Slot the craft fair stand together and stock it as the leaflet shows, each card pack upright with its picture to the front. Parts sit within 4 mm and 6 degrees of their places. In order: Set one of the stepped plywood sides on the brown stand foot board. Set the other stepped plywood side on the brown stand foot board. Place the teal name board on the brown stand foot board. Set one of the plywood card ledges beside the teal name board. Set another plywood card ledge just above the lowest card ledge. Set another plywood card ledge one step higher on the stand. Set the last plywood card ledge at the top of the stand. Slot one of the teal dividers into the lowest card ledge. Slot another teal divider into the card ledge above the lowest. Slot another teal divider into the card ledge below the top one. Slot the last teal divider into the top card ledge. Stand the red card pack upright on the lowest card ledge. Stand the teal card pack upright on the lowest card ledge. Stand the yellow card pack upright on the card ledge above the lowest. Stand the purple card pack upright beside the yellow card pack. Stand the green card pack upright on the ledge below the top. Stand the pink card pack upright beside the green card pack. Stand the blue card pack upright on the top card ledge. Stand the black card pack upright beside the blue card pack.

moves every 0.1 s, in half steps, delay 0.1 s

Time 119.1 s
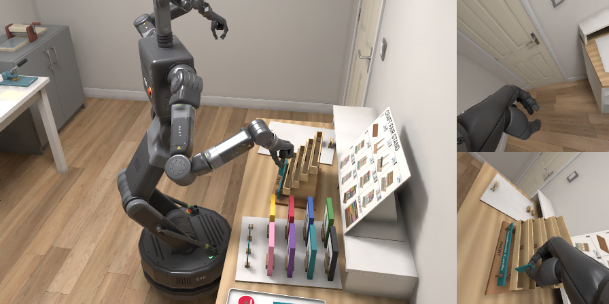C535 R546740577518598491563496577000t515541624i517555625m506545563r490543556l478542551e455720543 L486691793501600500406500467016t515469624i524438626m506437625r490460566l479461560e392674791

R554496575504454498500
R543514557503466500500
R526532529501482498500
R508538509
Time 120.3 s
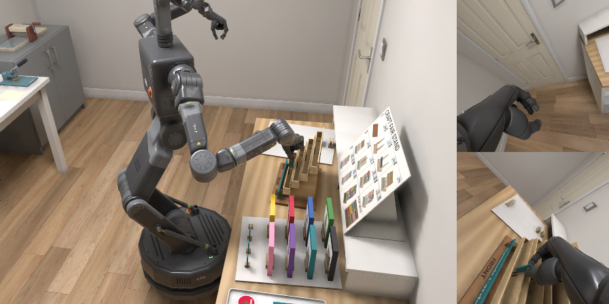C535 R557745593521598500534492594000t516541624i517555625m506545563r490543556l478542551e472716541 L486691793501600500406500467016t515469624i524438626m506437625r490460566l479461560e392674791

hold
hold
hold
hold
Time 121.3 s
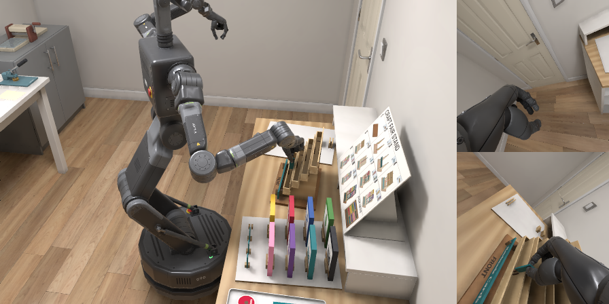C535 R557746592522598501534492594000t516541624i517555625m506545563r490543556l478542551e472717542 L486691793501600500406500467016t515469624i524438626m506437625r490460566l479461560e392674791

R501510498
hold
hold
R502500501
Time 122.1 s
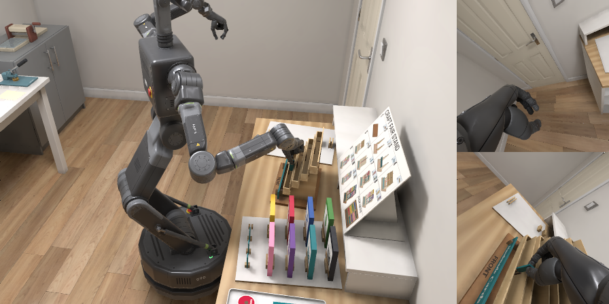C535 R557749592522598501534492594000t516541624i517555625m506545563r490543556l478542551e471717542 L486691793501600500406500467016t515469624i524438626m506437625r490460566l479461560e392674791

R503482500
hold
hold
hold
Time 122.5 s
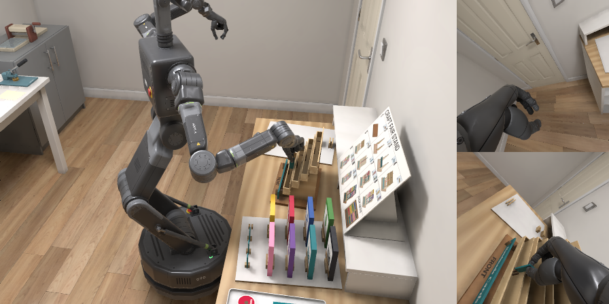C535 R558746592522598501534492594000t516541624i517555625m506545563r490543556l478542551e472716542 L486691793501600500406500467016t515469624i524438626m506437625r490460566l479461560e392674791

R500500500t503510496
hold
hold
R503502500
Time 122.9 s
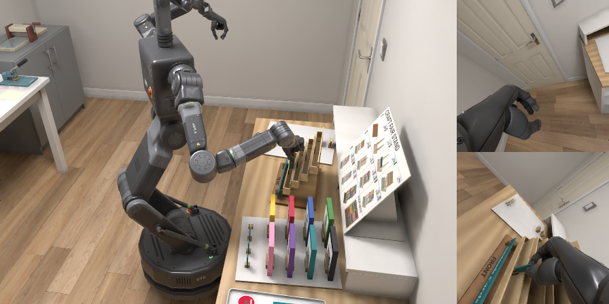C535 R557746592522598501534492594000t516541624i517555625m506545563r490543556l478542551e472716542 L486691793501600500406500467016t515469624i524438626m506437625r490460566l479461560e392674791

R503506500
R503510500
R500510500
R500510500
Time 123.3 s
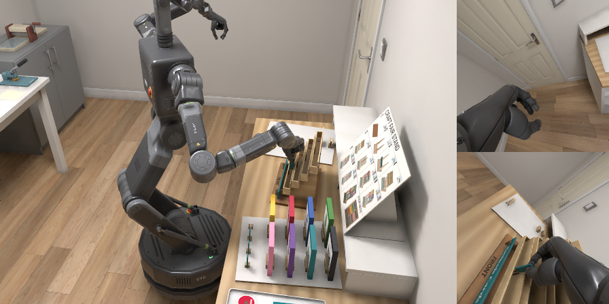C535 R558747592522598501534492594000t516541624i517555625m506545563r490543556l478542551e472717542 L486691793501600500406500467016t515469624i524438626m506437625r490460566l479461560e392674791

hold
hold
hold
R502492501
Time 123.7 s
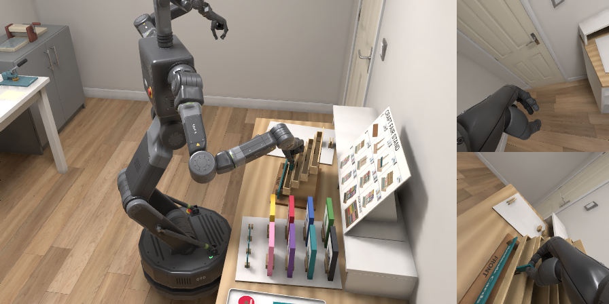C535 R557748592522598501534492594000t516541624i517555625m506545563r490543556l478542551e471717542 L486691793501600500406500467016t515469624i524438626m506437625r490460566l479461560e392674791

R502484501
R503484500
hold
hold
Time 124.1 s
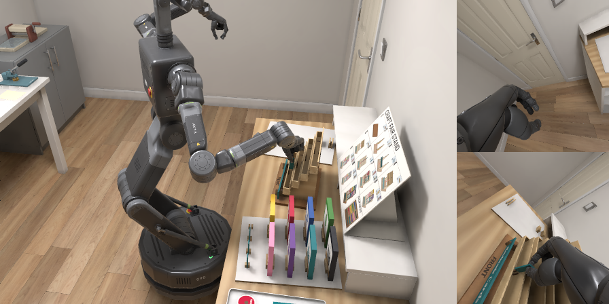C535 R558746592522598501534492594000t516541624i517555625m506545563r490543556l478542551e472717542 L486691793501600500406500467016t515469624i524438626m506437625r490460566l479461560e392674791

hold
R500502500497498500500
R499506502496496499500
R500512503
R502514501
hold
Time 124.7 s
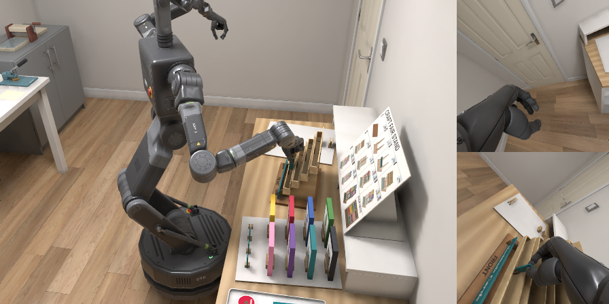C535 R557747592523597499532493594000t516541624i517555625m506545563r490543556l478542551e472716542 L486691793501600500406500467016t515469624i524438626m506437625r490460566l479461560e392674791

hold
hold
hold
hold
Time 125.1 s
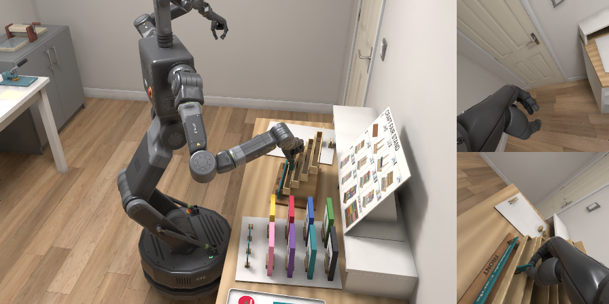C535 R557748592523597499532493594000t517541624i517555625m506545563r490543556l478542551e472717542 L486691793501600500406500467016t515469624i524438626m506437625r490460566l479461560e392674791

R500506500
R500512500
R500518500
R502518501
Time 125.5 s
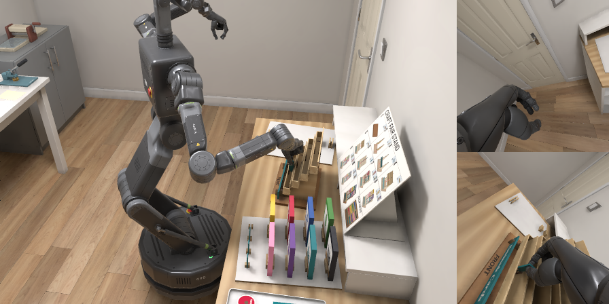C535 R557750592523597499532493594000t517541624i517555625m506545563r490543556l478542551e471717542 L486691793501600500406500467016t515469624i524438626m506437625r490460566l479461560e392674791

R502518501
R503514500
R503508500t501510497
R502504501
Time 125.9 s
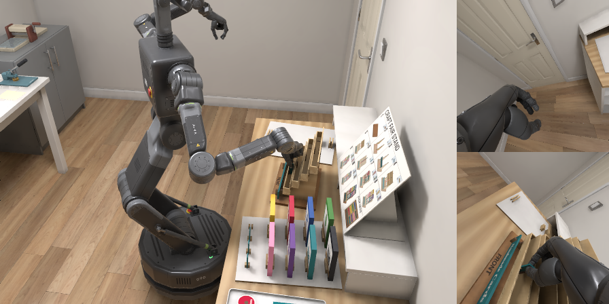C535 R557753592523597499532493594000t517541624i517555625m506545563r490543556l478542551e471718543 L486691793501600500406500467016t515469624i524438626m506437625r490460566l479461560e392674791

hold
R500502500
hold
Rt501505498i501495498
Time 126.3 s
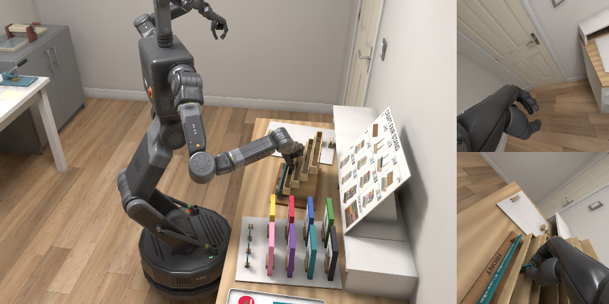C535 R557753592523597499532493594000t516541624i517555625m506545563r490543556l478542551e471719543 L486691793501600500406500467016t515469624i524438626m506437625r490460566l479461560e392674791

Rt501500500i500499500
Rt500499500i500501500
Rt500498500i500501500
Rt500498500i500502500
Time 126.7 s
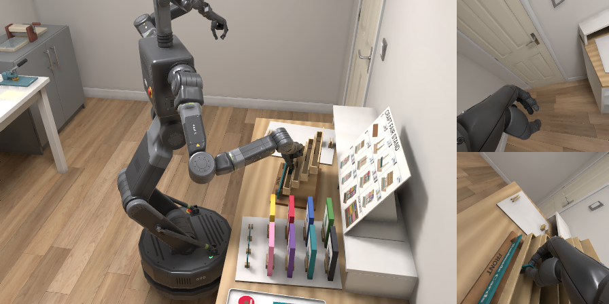C535 R557754592522597499532493594000t516539624i517556625m506545563r490543556l478542551e471719543 L486691793501600500406500467016t515469624i524438626m506437625r490460566l479461560e392674791

Rt500497500i500503500
Rt500493500i499506500m500498503r500498504l501498502
Rt499494500i499504500m500498505l501498503
Rm500499508r500498507l501498506
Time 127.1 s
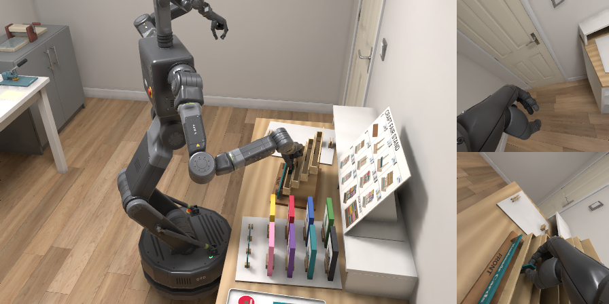C535 R557754592522597499532493594002t516535624i516561625m506544564r490542557l478541552e471719543 L486691793501600500406500467016t515469624i524438626m506437625r490460566l479461560e392674791

Rt499498500
Ri499500500m500500504r500500503l500499503
Rm500500502r500500502l500500502
Rm500500502r500500502l500500502
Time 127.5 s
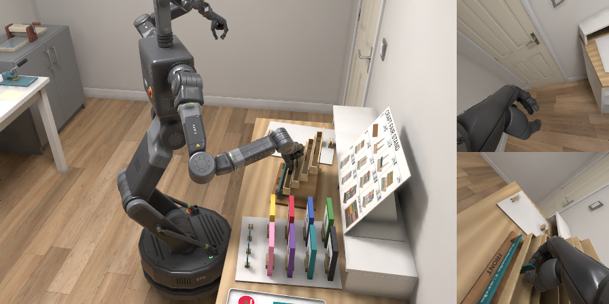C535 R557754592523597499532493594006t515532624i516562625m506543571r490541563l479539557e471719543 L486691793501600500406500467016t515469624i524438626m506437625r490460566l479461560e392674791

Rm500500502r500500502
Rm500500502r500500502
R503496500
R501478498
R498456496500502500500
R487440478500512500500
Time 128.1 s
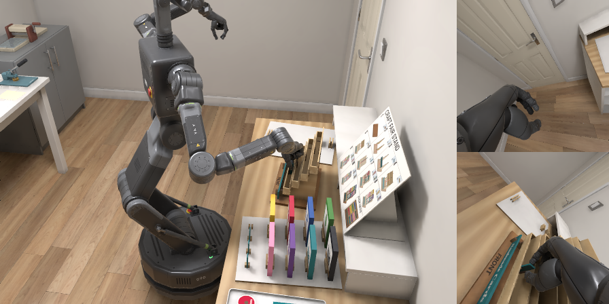C535 R557752592522597499532493594006t515532624i515562625m507543574r490541566l478539559e471718543 L486691793501600500406500467016t515469624i524438626m506437625r490460566l479461560e392674791

R473434455499522502500
R460448433499534502500
R451466419499542502500
R444484408498548503500
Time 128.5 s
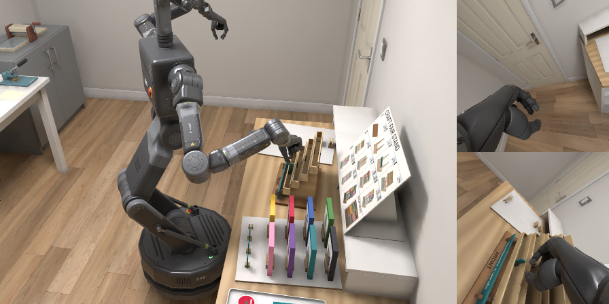C535 R553741584522597496544494589006t515532624i515562625m507543574r490541566l478539559e465716540 L486691793501600500406500467016t515469624i524438626m506437625r490460566l479461560e392674791

R439492400498552503500
R439496395498556503500
R437496391498558503500
R437496391496556505500
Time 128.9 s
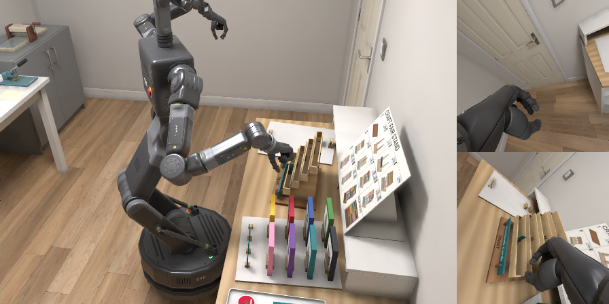C535 R541738565518598488572495569006t515532624i515562625m507543574r490541566l478539559e446721544 L486691793501600500406500467016t515469624i524438626m506437625r490460566l479461560e392674791

R437496391496556505500
R438496389498558503500
R439496390499558504500
R440498396499554504500
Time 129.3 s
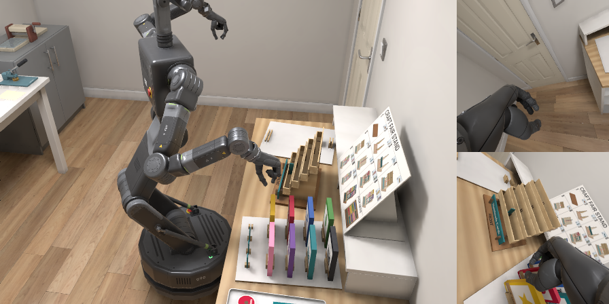C535 R528737543511598482593497537006t515532624i515562625m507543574r490541566l478539559e433723549 L486691793501600500406500467016t515469624i524438626m506437625r490460566l479461560e392674791

R444502404499550504500
R448516409498546503500
R455532419498542503500
R467562441499530502500
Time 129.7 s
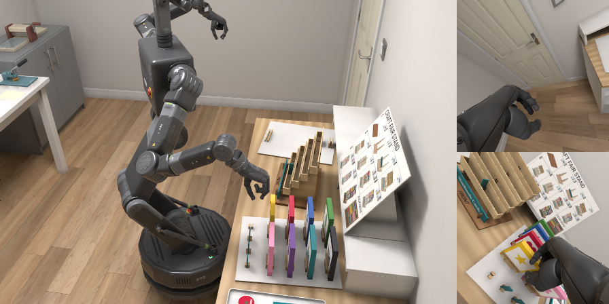C535 R516738523502598479600499503006t515532624i515562625m507543574r490541566l478539559e427723553 L486691793501600500406500467016t515469624i524438626m506437625r490460566l479461560e392674791

R482584467499518502500
R495586486
R501568498
R503538502
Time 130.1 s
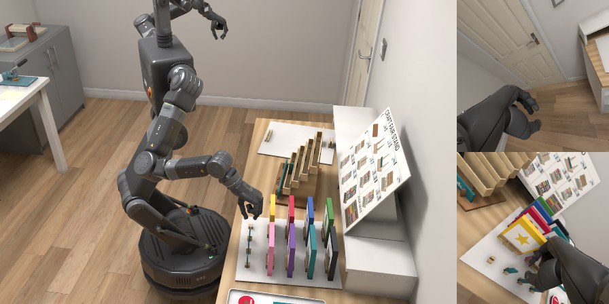C535 R511752514497598479599500487006t515532624i515562625m507543574r490541566l478539559e424728559 L486691793501600500406500467016t515469624i524438626m506437625r490460566l479461560e392674791

hold
hold
hold
R500512500
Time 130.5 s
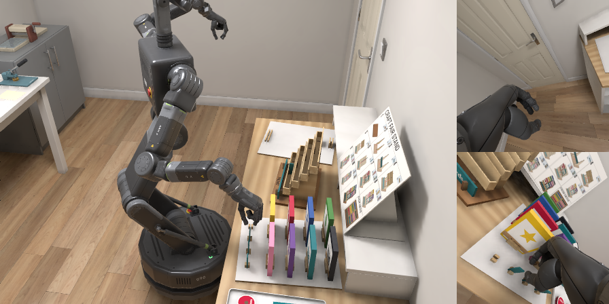C535 R511757515497598479599500488006t515532624i515562625m507543574r490541566l478539559e424729561 L486691793501600500406500467016t515469624i524438626m506437625r490460566l479461560e392674791

R499524502503498500500
R499532502
R502528501
R502528501e504512515
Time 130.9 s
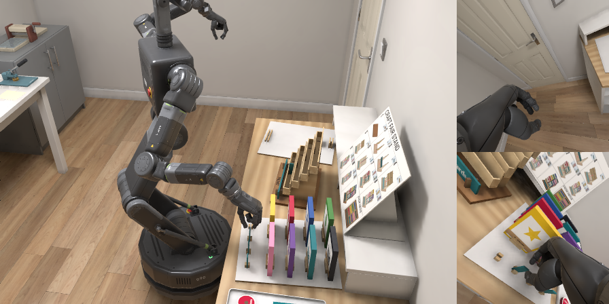C535 R511761515498598480599500489006t515532624i515562625m507543574r490541566l478539559e423730562 L486691793501600500406500467016t515469624i524438626m506437625r490460566l479461560e392674791

R502526501
R502518501
hold
hold
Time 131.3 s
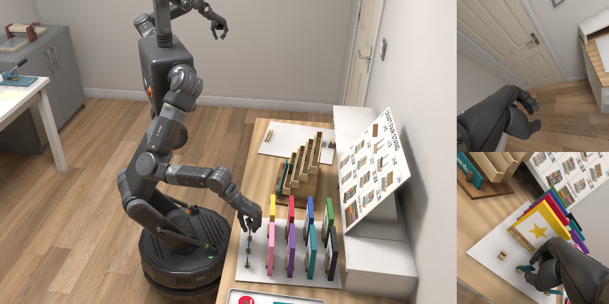C535 R511766515498598480599500489006t515532624i515562625m507543574r490541566l478539559e424732564 L486691793501600500406500467016t515469624i524438626m506437625r490460566l479461560e392674791

Rt500502500i500498500
Rt500504500i500496500
Rt500504500i501495500
Rt500504500i501495500
Rt500504500i501495500
